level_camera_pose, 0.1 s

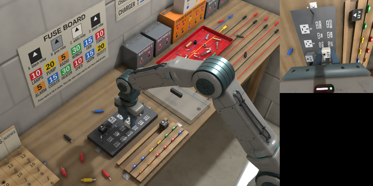R -31 1085 883, 0 100 0, 75 0 -66, 27. Base. Camera 1150, 1 72 69, 100 -1 0
R492771471500600500575500434027 B500500500

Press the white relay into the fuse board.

R486771482499600500575501434000
